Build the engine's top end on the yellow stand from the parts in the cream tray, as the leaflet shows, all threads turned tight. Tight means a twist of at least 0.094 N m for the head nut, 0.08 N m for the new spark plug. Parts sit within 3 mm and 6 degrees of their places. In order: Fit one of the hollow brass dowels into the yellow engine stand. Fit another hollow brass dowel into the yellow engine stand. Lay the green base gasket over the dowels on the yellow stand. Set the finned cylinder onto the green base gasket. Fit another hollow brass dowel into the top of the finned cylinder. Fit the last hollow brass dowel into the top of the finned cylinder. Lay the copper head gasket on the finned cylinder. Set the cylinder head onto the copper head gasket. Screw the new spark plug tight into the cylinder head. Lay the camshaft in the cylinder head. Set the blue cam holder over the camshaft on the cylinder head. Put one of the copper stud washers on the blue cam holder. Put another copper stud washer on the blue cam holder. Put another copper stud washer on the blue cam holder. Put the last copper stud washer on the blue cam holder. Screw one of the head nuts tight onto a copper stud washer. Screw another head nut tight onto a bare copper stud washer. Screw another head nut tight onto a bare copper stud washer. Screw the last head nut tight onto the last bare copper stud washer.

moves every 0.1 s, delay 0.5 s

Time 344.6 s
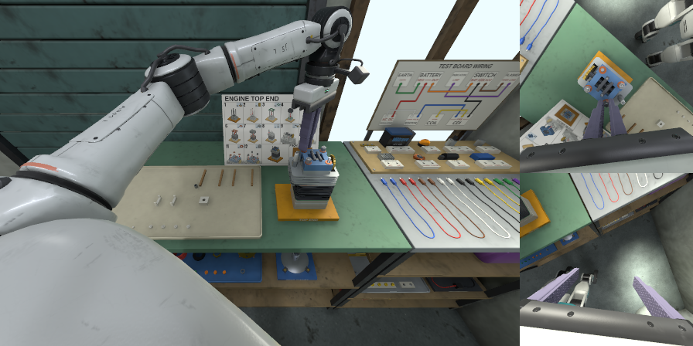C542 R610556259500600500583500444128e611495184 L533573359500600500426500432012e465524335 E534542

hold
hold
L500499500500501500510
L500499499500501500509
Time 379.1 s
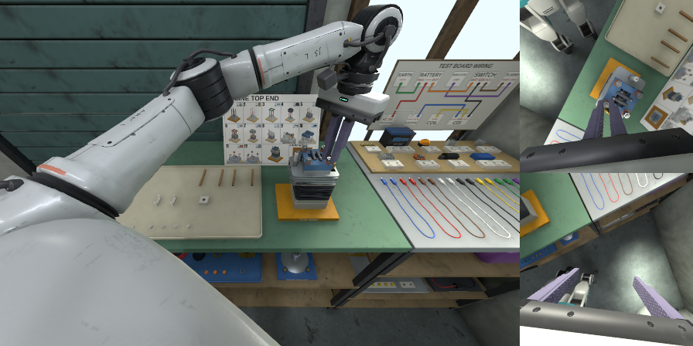C542 R610556259500600500583500444128e611495184 L547573345500600500446500584012e476525332 E534542

hold
hold
L500498500
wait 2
L500498500500500500510
L500498500500496500507
L500498500500477500500
L500499500500458500500
L500501500500449500500
L500501500500447500500
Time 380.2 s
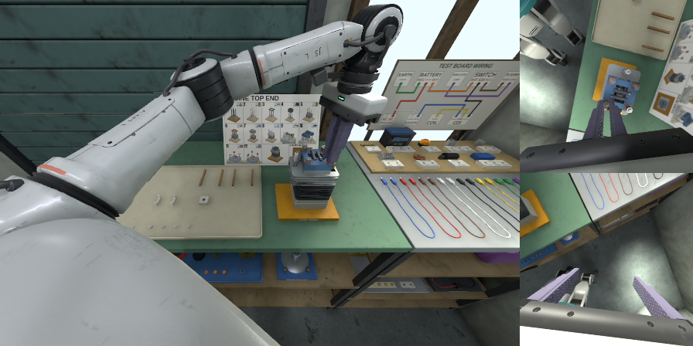C542 R610556259500600500583500444128e611495184 L547573345500600500462500592012e476525331 E534542

L500501500500447500500
L500500500500447500500e499496500
L500500500500447500500
L500500500500448500500
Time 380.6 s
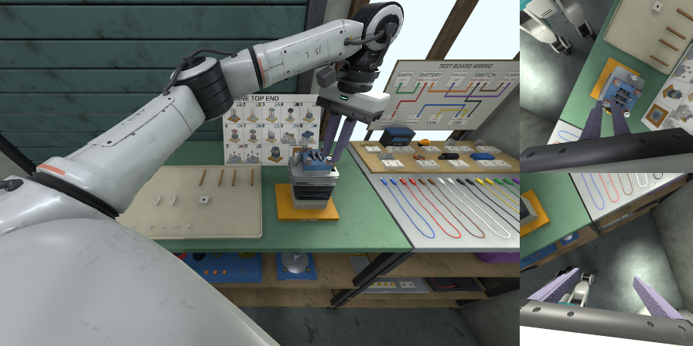C542 R610556259500600500583500444128e611495184 L547572346500600500433500575019e476525332 E534542

L499501500500448500500
L500500500500447500500
L500500500500447500500
L500500499500447500500
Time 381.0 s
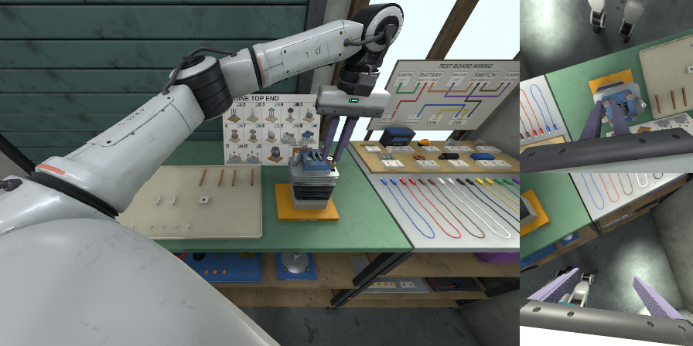C542 R610556259500600500583500444128e611495184 L547572346500600500400500504019e476524331 E534542

L500500500500447500500
L500500500500447500500
L500500500500448500500
L500499500500448500500
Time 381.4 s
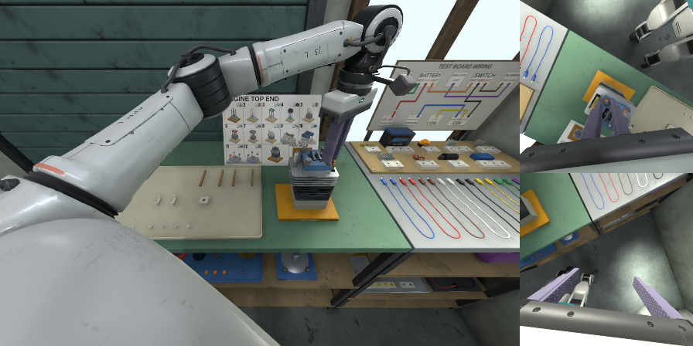C542 R610556259500600500583500444128e611495184 L547573346500600500421500438019e476523331 E534542

L500499500500447500500
L500500500500447500500
L500501500500447500500
L500500500501447500500e498494499
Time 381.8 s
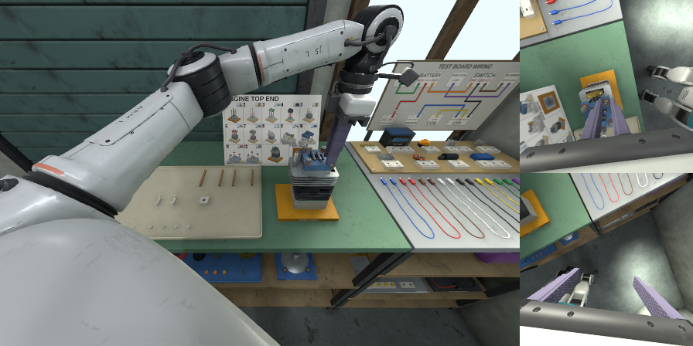C542 R610556259500600500583500444128e611495184 L547573345499600500500500400019e476523331 E534542

L500500500501447500500
L500500500500447500500
L500500500500448500500
L500500500500448500500
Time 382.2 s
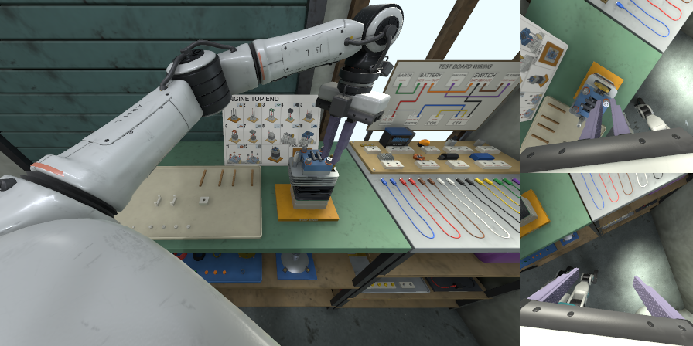C542 R610556259500600500583500444128e611495184 L547572345500600500572500430019e476522331 E534542

L500500500500447500500
L500500500500451500500
L500500500500470500500
L500500500500489500481
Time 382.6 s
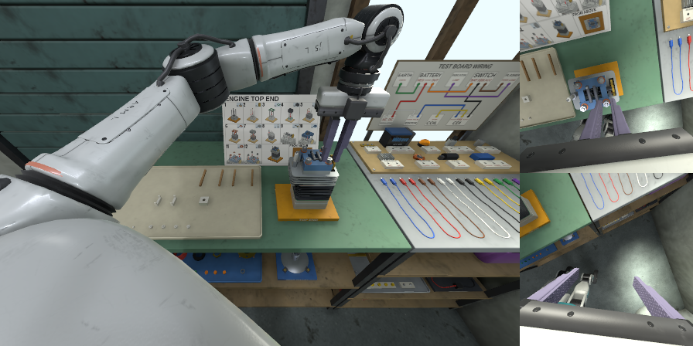C542 R610556259500600500583500444128e611495184 L547572345500600500600500504019e475520331 E534542

hold
hold
hold
L500500500500504500500
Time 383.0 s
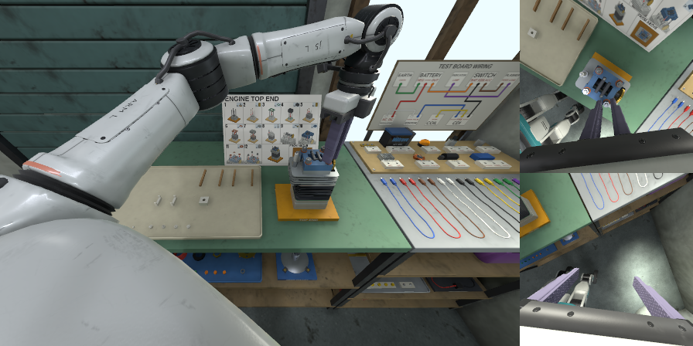C542 R610556259500600500583500444128e611495184 L547572346500600500569500573019e475519331 E534542

L500500500500523500500
L500500500500542500500
L500500500500550500500
L500500500500552500500
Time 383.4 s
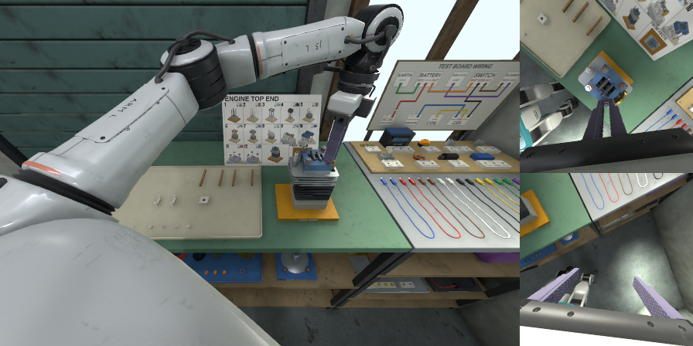C542 R610556259500600500583500444128e611495184 L547572345500600500561500579012e475519331 E534542

L500500500500553500500
L500500500500553500500
L500500500500552500500
L500500500500552500500
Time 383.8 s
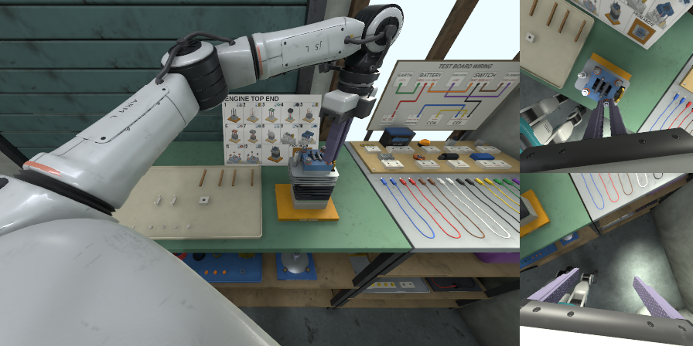C542 R610556259500600500583500444128e611495184 L547572345500600500584500555012e475520331 E534542

L500500500500553500500
L500499500500553500500
L500499500500552500500
L500499500500552500500
